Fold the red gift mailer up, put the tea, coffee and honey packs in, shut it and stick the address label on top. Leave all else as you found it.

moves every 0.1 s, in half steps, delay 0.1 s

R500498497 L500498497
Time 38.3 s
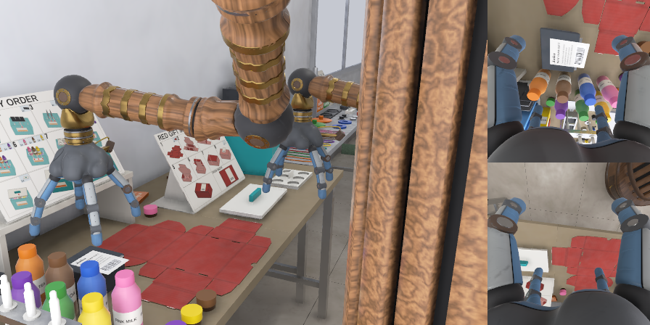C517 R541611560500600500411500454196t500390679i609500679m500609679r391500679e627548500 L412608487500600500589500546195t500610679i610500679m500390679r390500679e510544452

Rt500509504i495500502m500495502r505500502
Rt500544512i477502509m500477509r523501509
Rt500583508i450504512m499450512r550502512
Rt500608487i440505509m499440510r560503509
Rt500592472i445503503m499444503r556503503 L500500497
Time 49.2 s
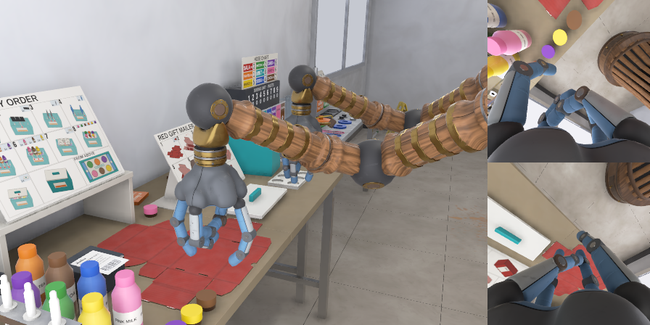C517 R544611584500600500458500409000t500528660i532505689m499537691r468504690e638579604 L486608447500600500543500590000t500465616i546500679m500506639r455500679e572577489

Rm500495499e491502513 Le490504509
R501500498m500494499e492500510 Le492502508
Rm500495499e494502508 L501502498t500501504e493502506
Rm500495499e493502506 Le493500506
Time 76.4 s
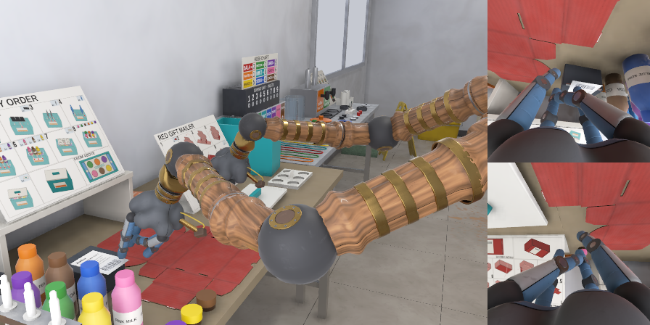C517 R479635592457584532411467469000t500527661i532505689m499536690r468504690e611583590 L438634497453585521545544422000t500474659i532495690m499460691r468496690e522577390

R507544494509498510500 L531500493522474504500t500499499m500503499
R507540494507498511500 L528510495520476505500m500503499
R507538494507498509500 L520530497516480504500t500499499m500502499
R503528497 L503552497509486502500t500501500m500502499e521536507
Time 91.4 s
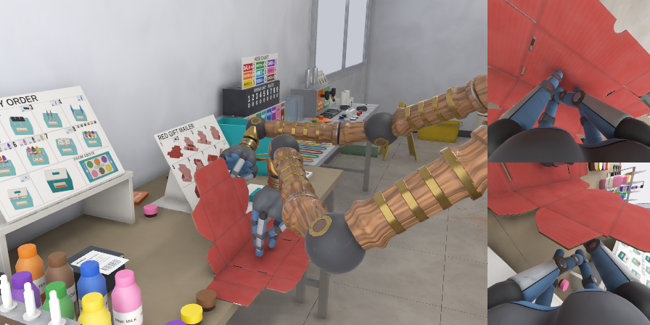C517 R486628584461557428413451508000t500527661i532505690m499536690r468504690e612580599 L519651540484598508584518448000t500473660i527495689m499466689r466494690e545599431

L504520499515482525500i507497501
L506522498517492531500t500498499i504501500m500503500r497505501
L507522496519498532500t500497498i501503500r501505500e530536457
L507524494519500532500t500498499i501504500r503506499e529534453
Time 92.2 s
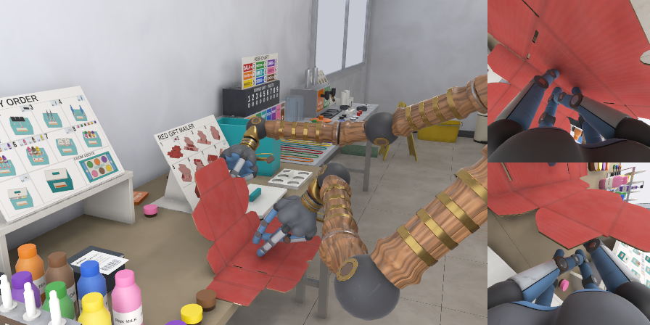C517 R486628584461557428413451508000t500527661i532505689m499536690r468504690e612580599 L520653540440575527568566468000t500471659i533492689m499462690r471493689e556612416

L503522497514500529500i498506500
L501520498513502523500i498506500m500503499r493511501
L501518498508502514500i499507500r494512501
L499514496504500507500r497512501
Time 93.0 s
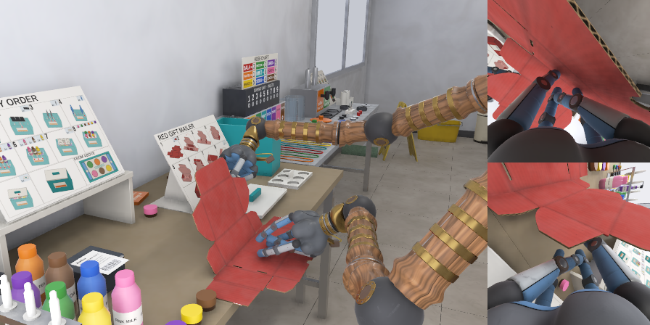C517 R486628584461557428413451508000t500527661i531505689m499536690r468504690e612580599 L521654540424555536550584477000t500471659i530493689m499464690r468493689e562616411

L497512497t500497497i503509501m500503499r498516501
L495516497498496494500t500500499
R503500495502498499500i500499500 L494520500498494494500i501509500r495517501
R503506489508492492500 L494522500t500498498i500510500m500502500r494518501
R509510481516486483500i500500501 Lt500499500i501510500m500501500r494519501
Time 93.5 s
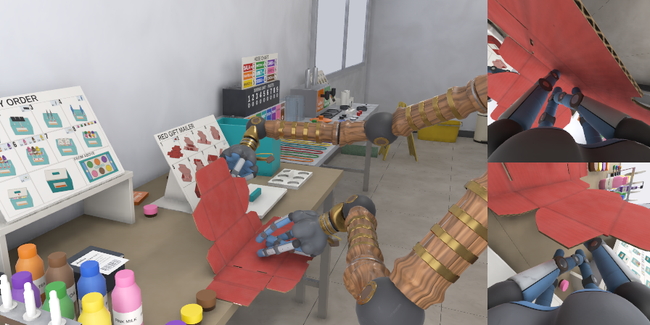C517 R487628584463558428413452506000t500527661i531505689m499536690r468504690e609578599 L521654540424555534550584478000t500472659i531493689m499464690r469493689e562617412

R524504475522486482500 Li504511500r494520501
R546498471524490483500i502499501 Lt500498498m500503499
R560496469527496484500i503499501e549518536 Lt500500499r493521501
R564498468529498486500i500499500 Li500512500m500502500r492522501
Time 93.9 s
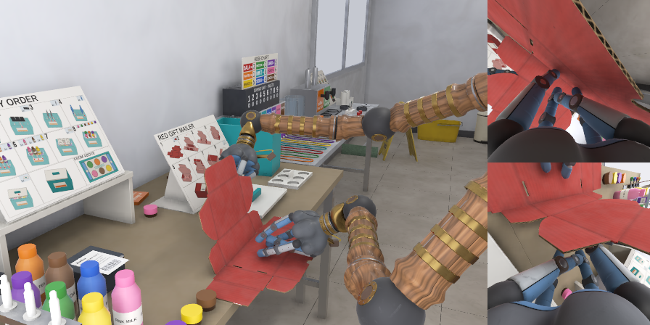C517 R494630579477573436407464492000t500527661i531505690m499536690r468504690e614579603 L521654540423555534550584478000t500471659i533493689m499463690r470493689e562617412

R562508468529498486500i500499500 Lt500499499r492523501
R556518468529500486500i497499499 L495520497498500492500t500499500i500513500r492523501
R542526472530500488500i500500499 Lm500504499r492524501
R532530475530500488500 Lm500505499
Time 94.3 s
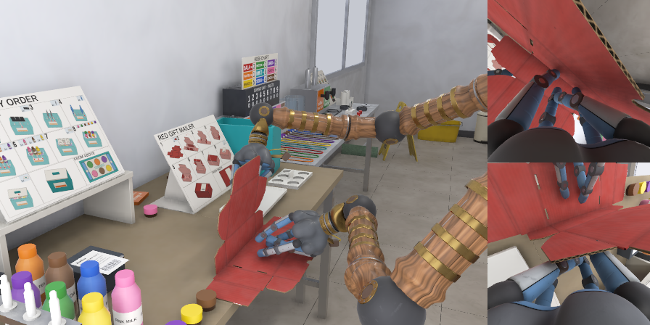C517 R507633573485588454404476486000t500527661i529505689m499536690r468504690e621582607 L521654540424555534550584478000t500472659i532493689m499462691r470493689e562617413

R530530473533500491500i505499501e499494504 L495522497r491525501
R531528471533502493500e502494506 Li500514501m500503499r490526501
R530526473529500492500i505496501 Lm500504499
R525524479525500491500i506496501 Lt500500499i500514501m500503499r489527500
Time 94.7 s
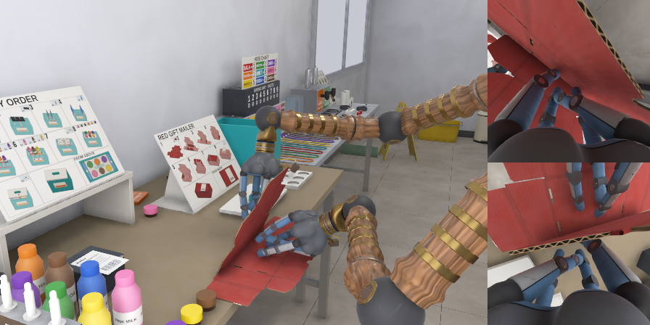C517 R514639568490597477403486483000t500527661i530508689m499536690r468504690e622581608 L521654540424555534550584478000t500471660i532494689m499463690r470494690e562617413

R515516488515500494500i506496501 Li503514501m500501500r489527500
Ri504493501 Lt500502501m500501500r488528500
R503506497501498498500i504492502 Lt500504504i505515501m500502500
Ri505491502 Lt500498498i505515501m499502499r487529500
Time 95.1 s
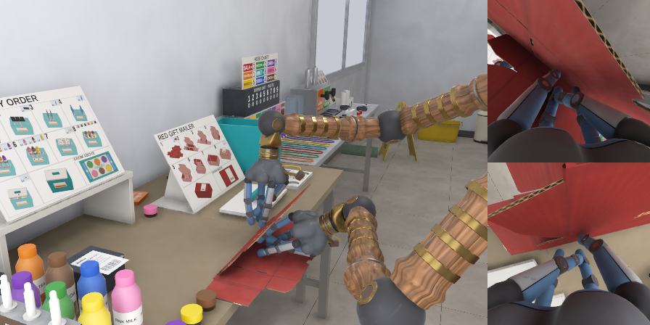C517 R516641567493599485402490482000t500527661i528511687m499536690r468504690e621581607 L521654540424554535550584478000t500473660i531493690m500466690r471494689e562617412

Ri505490502 Lm499502499r486529500
Ri506489503 L495522497i506516501r486530499
Ri507489503 Lm499502499r485530499
Ri509488503 Lt500499498i507516501r485530499
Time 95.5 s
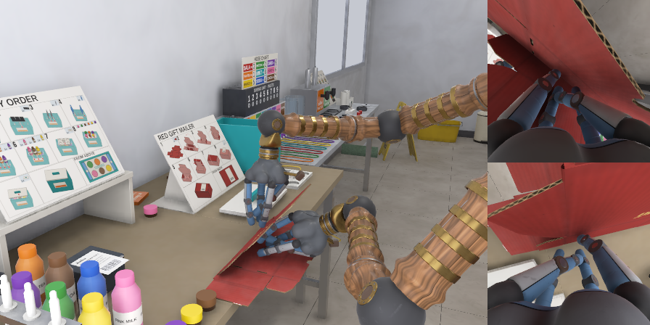C517 R516641567493599485402490482000t500527661i527511688m499536690r468504690e621581607 L521654540424554535550584478000t500473660i531494690m500467689r471494689e562617412

R499506502498498499500i513487503 Lr484531498
R479502522485502500500i514486503
R458500543473506499500i514485503 Lt500500499i506516501m499500500r482531498
R447496556465510501500i509489502 Lt500499499m499499500r486531497
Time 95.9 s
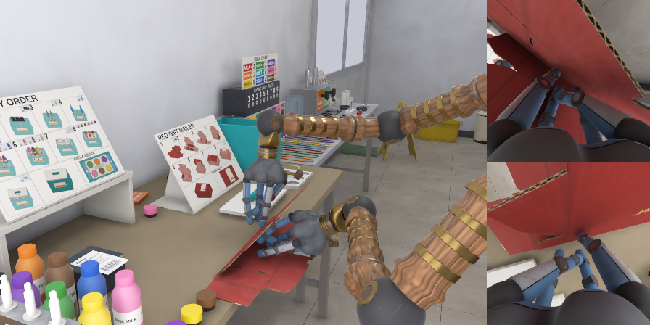C517 R513641570493597478402489484000t500527661i536502690m499536690r468504690e619581606 L520654540423554535549584478000t500473659i532495690m499467689r468495688e562617412

R449494557467512501500i506494501 Lm500498500r486530498
R462496550476520496500i503495500e472478489 Lt500499500m500501499
R473498538485530492500i500497500 Lt500499499r487530501
R480500534493534489500i499500500 Li504516500m500501500
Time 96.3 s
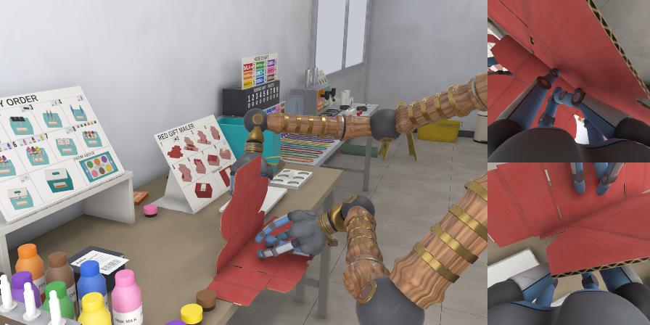C517 R504641580491591460401490499000t500527661i543494691m499536690r468504690e614577604 L520654540424554535550584478000t500473659i534495690m499466688r466497686e562617412

R484500531494534487500i492508499 Lm500499500r488530502
R484500531494534487500i490511498 Li502516500r488530502
R485504529494534487500i491509498 Lt500499500m500501500r488530502
R490504525496534486500i495505499 Li500515500m500501500r488530501
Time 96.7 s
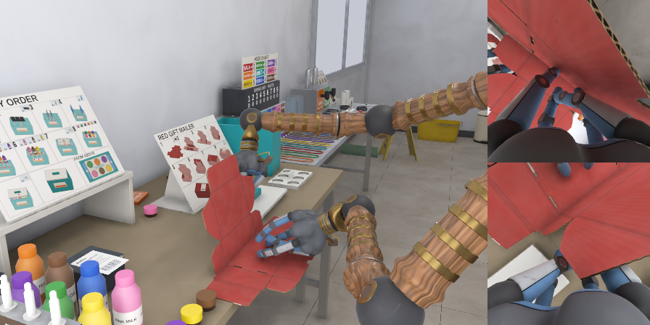C517 R500641587490590457403501525000t500527661i535502690m499536690r468504690e610575602 L520654540423554534550584478000t500472658i535495690m499466688r467497687e562617413

R497502518497536488500 Lr488530501
R507500509499536490500 Li499515499m500501500r490530500
R517500502500536492500e534520520 Li498515499
R520500497500536494500e541524522 Lr489530500
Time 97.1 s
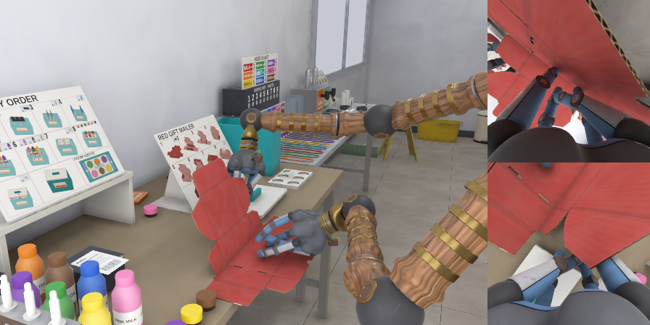C517 R500642590487590459414510549000t500527661i532505690m499536690r468504690e614577604 L520653540423554533550584478000t500472659i536495690m499465689r468496689e562617413

R520500497500536492500 Li497515499
R519502495498536492500 Li496514499m500502500
R519502495498536492500 Lt500499500i495514499
R519502495500536492500
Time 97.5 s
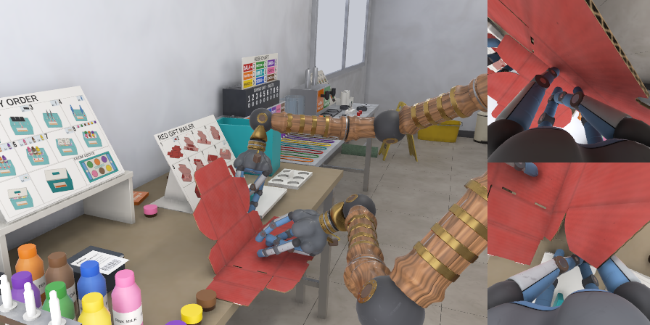C517 R504642590481591463431514571000t500527661i532505690m499536690r468504690e623583607 L520653540423554533550584478000t500472659i535495690m499465689r468496689e562617413

R521502494500534492500 Li494514498
R530508488496536495500e541532507
R540514479495536497500 Li494514498m500502500
R549514476496530501500 Li494514498r490531500
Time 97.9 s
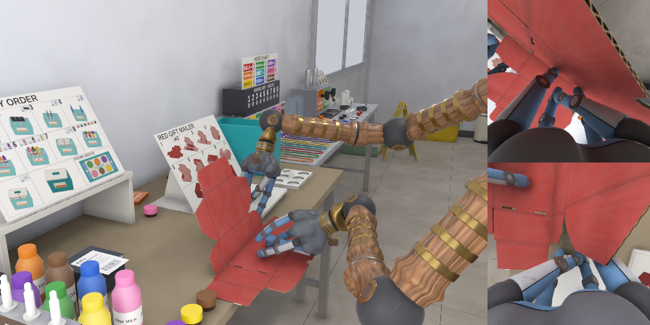C517 R510643589475591468454518587000t500527661i532505690m499536690r468504690e633591609 L520653540423554533550584478000t500472660i534495690m499465689r468496689e562617413

R554508477497522503500 Li493514498
R557502480497512503500 Lm500502500r488531500
R557498480499504502500e558532499 Li493513498r486531499
R552496471503502503500e551528496 Li493513498r487531499
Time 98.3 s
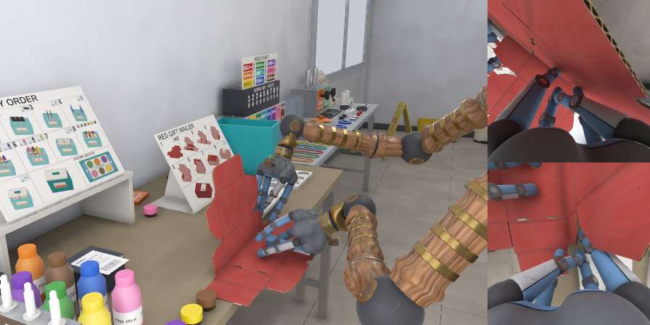C517 R522644585469590470467520592000t500527661i533506690m499536690r468504690e648601608 L521653540423554533549584477000t500472660i533496689m499463690r468496690e562617413

R545498459507504502500i499499499e539528489
R527496447506510498500 Li493513499r489531499
R508492440504514499500i497498499 Lm500504499r487531499
R482492434501516498500i498498499 Li494512499r488531499
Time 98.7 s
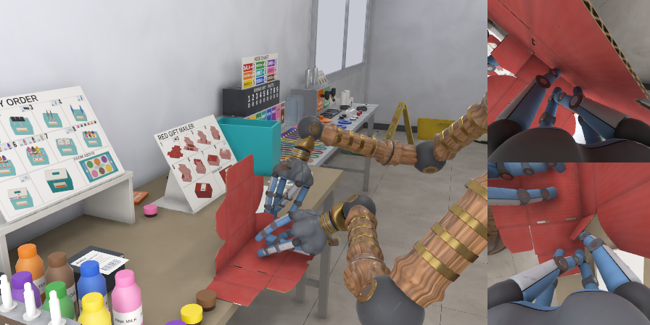C517 R530643576466591475473515595000t500527661i532507689m499536690r468504690e653607604 L521653540423554534549584477000t500472660i532496690m499463690r468496690e562617413

R458492437501518498500i497497499e450496483 Li496512499r486531499
R441502446501518498500i497497499e439488483 Li495512499m500502500
R438512457499518498500i497497500e440490479 Lr485531499
R445520472500516500500 Li498512499r486531499
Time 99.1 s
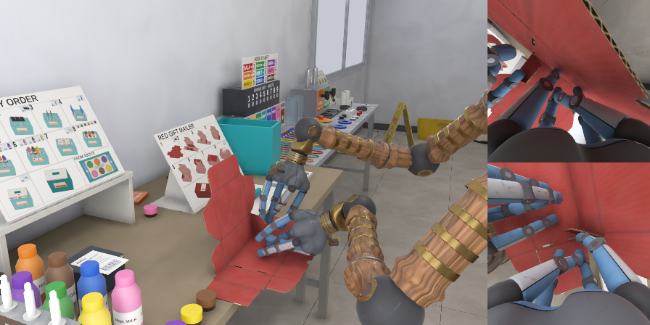C517 R520643563464591481486515598000t500527661i527505688m499536690r468504690e641606600 L521653540423554534549584477000t500472660i531495690m499463690r468496690e562617413

R456522485501514502500i500498500 Li497512499m500505499r485531499
R475514492i504499501 Lr487531499
Ri508499502 Li497511499r484531499
Ri509500503 Lr486531499
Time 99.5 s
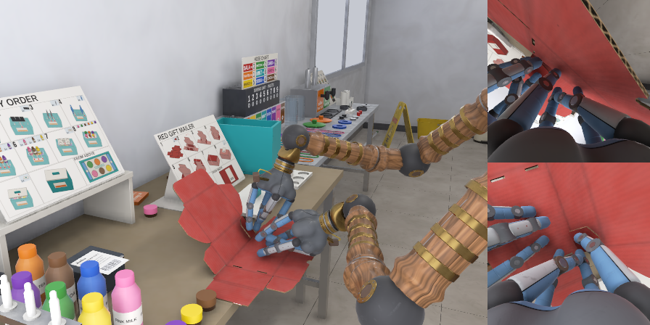C517 R513647561463591484494515599000t500527661i526504688m499536690r468504690e637606597 L521653540423554534549584477000t500472660i531495690m499464691r469496690e562617413

R505496503500498500500 Lr484531499
R529482515500490500500i504501501 Li498511498
R552468531500482500500i502502501 Lm500504499r483531498
R555472549501480502500e547494535 Lt500500499i496511498r483531498
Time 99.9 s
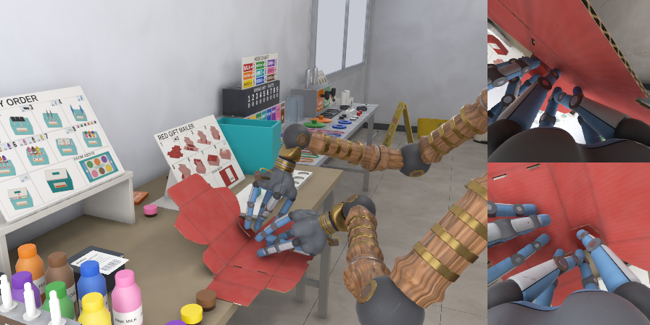C517 R517644563463591482489515598000t500527661i534504690m499536690r468504690e642606600 L520654540423554534549584477000t500472660i532495689m499464690r469496690e562617413

R543484559500482500500i499501500e541488534 Li494511498r482531498
R528492548500486500500i500501500e527488524 Lt500497497m500503499
R515496531499490498500i502500500 Li494510498r482531497
R506498513499496498500 Li494510498m500502500r485531496
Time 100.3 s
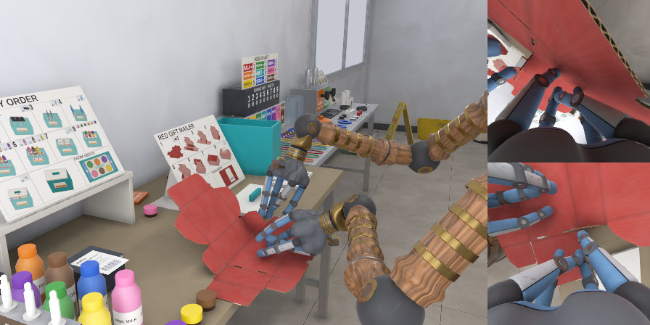C517 R525641573464591478477515596000t500527661i533505690m499536690r468504690e649604605 L521654540423554534549584477000t500472660i531496689m499465690r465496689e562616413

Ri503500500 Lt500496496m500501500
R499498498500500500500i503500500 Lt500500499i495510499m500501500r488531499
Ri502500500 Lm500503499r489531500
Ri504500501 Lr490531501
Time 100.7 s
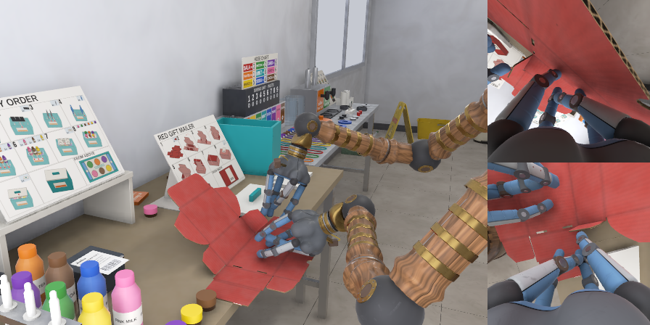C517 R526640575465591477476515596000t500527661i529505689m499536690r468504690e649604605 L520654540424554535549584477000t500472659i530495688m499463690r463496686e562616412

R504500501502498501500i505500501 L498520494t500499500i494510499r491531501
R525496514510490506500 L496504495495500489500i495510499
R549490526520482511500i506500501 L492488494492506486500i496509499r491531500e475482501
R559490527524476512500i501500500 L490488492486512481500i499507500r491529500e464468495
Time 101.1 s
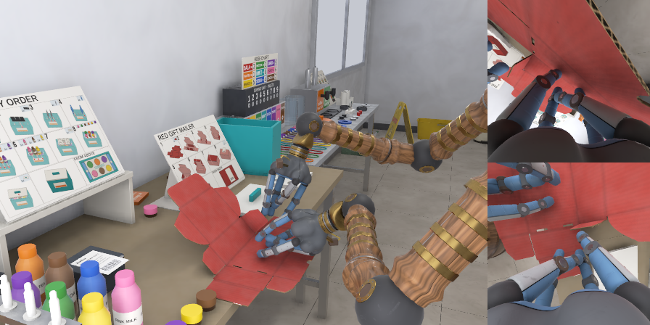C517 R529640577463591480471509595000t500527661i532505690m499536690r468504690e656606607 L520652540425557534551582474000t500472660i527500688m499464690r465501688e559614413

R561492518524476512500 L488494493481518476500i503499501r492526499
R557498503525476510500i498500499 L486498494479520475500i505492502r492521500
R555504489525474508500e550502509 L484502494479520475500i504491501r492517500
R553506483524474506500e548498510 L484504494479522477500r492513500
